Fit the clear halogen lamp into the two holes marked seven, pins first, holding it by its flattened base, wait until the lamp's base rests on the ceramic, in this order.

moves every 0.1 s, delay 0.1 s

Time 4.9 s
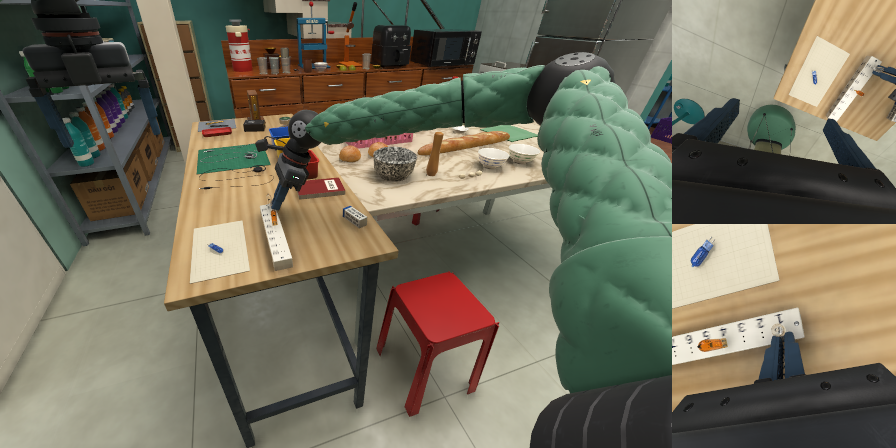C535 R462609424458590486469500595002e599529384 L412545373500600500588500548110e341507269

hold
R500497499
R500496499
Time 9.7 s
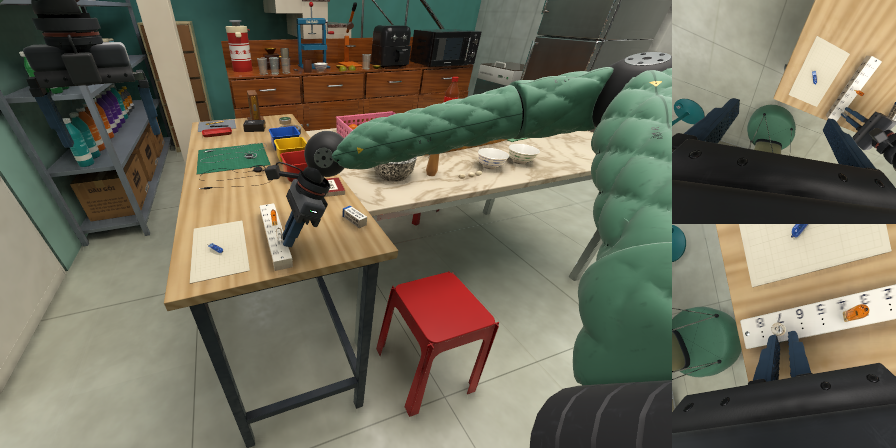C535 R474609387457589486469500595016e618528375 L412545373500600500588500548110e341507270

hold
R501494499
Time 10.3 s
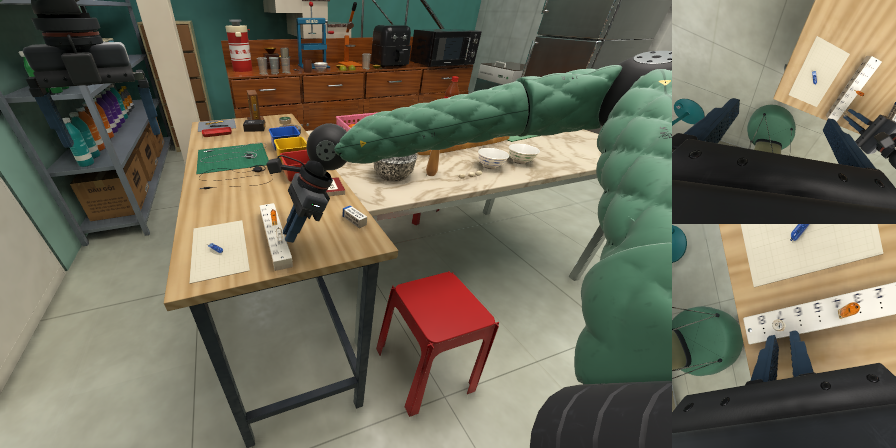C535 R475605387457589486469500595016e620527373 L412545373500600500588500548110e341507269

R509452502e507489493
R506457501
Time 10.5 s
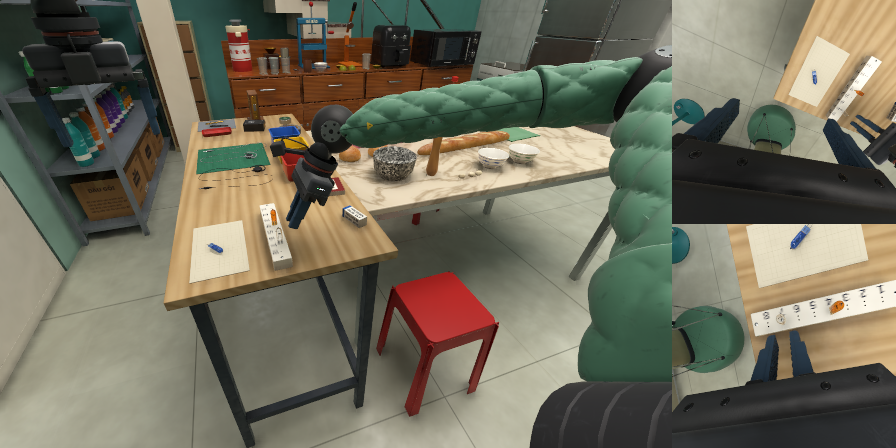C535 R478595388458590486469500595016e623525370 L412545373500600500588500548110e341507270

R503466500500500500500
R501480499
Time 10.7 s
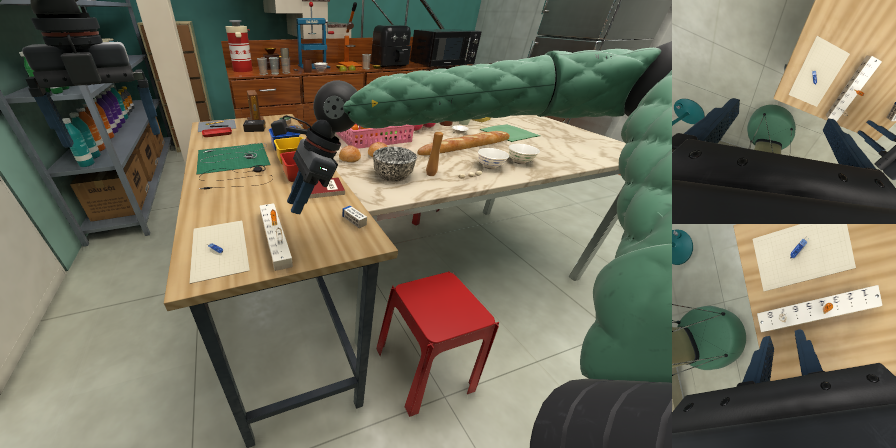C535 R479586389458590486469500595040e625522368 L412545373500600500588500548110e341507270

hold
hold
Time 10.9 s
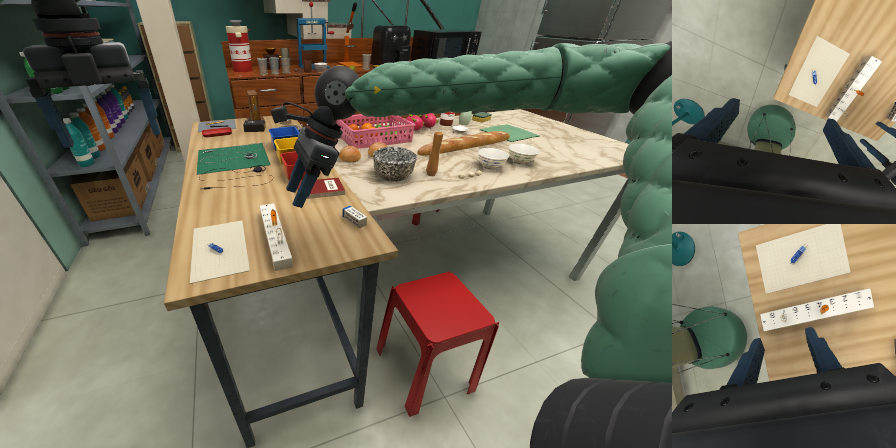C535 R480581389458590486469500595054e626522368 L412545373500600500588500548110e341507270

hold
hold
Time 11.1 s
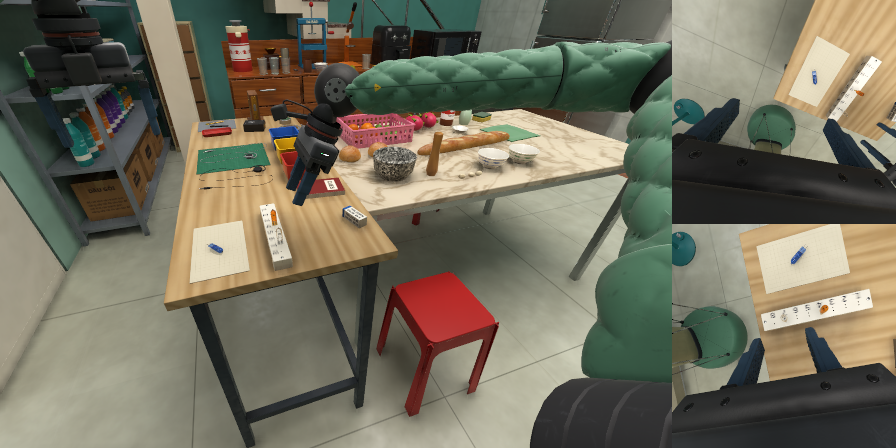C535 R480581389458590486469500595054e626522368 L412545373500600500588500548110e341507270

hold
hold
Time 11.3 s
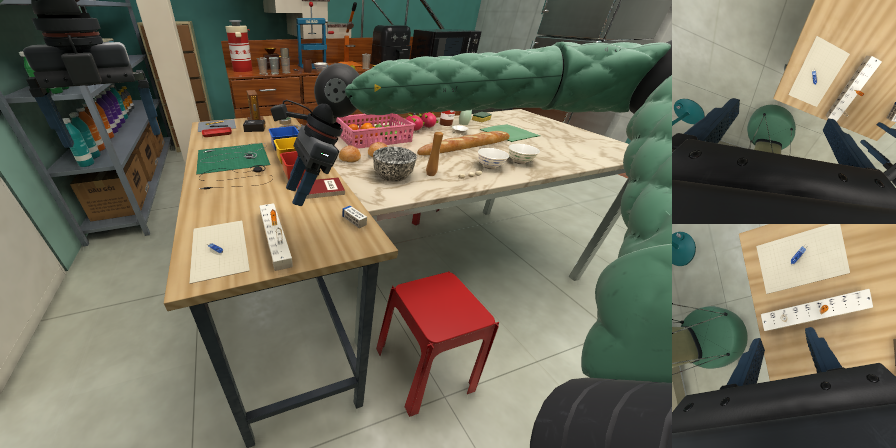C535 R480581389458590486469500595054e626522368 L412545373500600500588500548110e341507270

hold
hold
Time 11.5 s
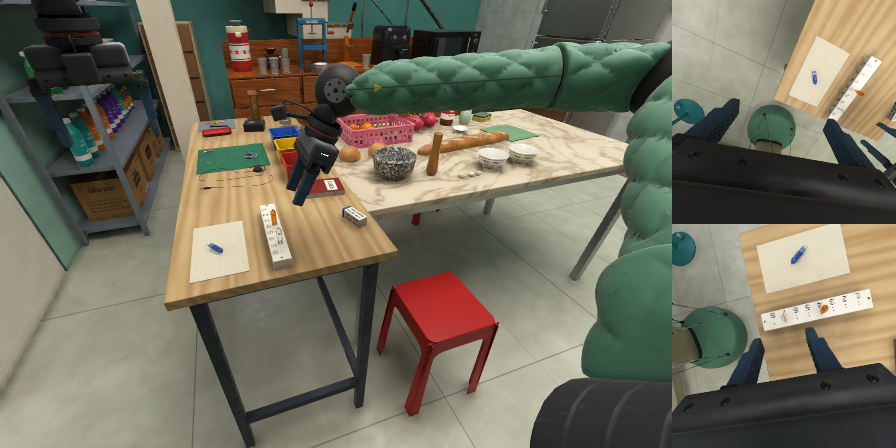C535 R480581389458590486469500595054e626522368 L412545373500600500588500548110e341507270

hold
hold
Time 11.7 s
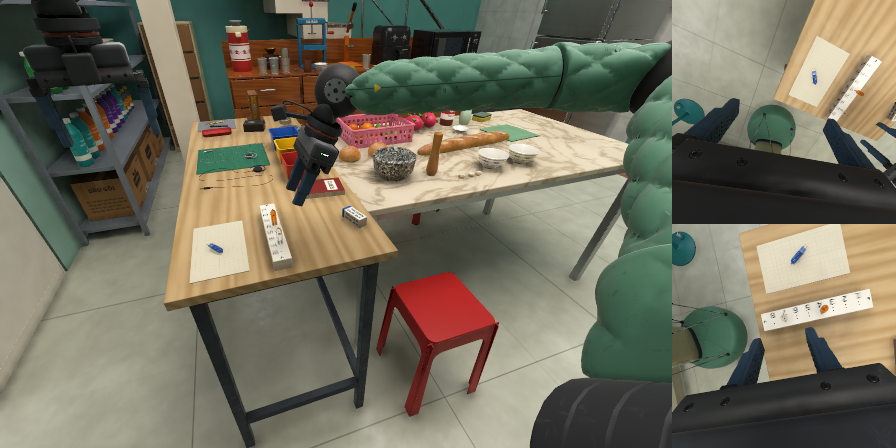C535 R480581389458590486469500595054e626522368 L412545373500600500588500548110e341507270

hold
hold
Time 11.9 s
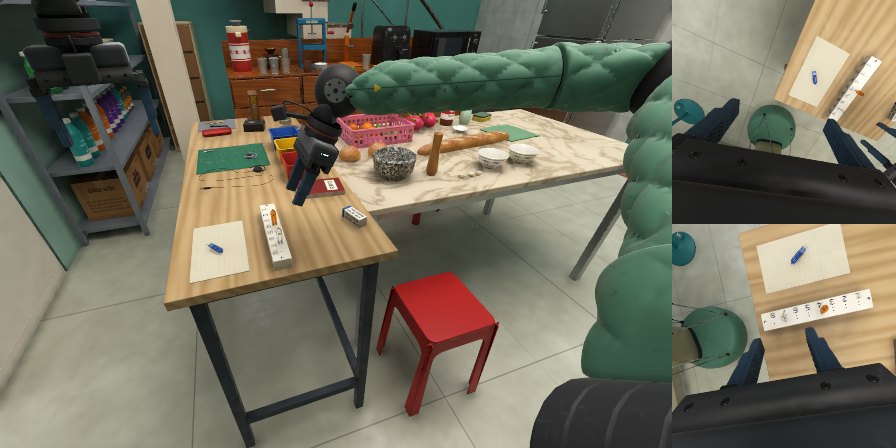C535 R480581389458590486469500595054e626522368 L412545373500600500588500548110e341507270

hold
hold
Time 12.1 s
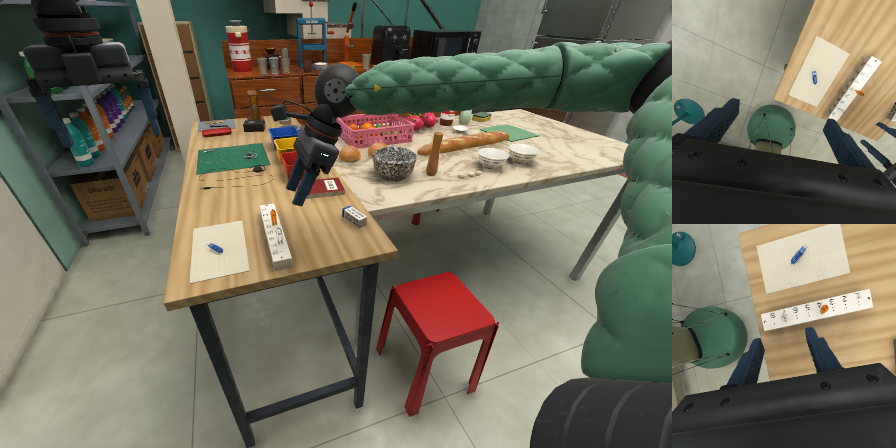C535 R480581389458590486469500595054e626522368 L412545373500600500588500548110e341507270

hold
hold
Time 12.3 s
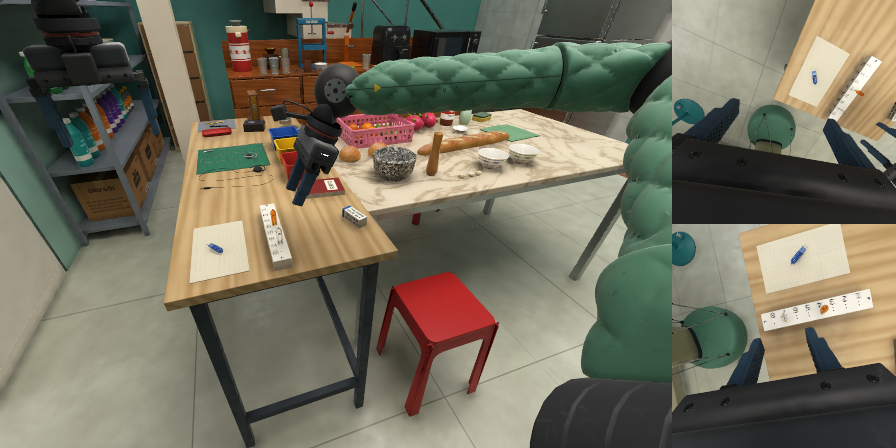C535 R480581389458590486469500595054e626522368 L412545373500600500588500548110e341507270

hold
hold
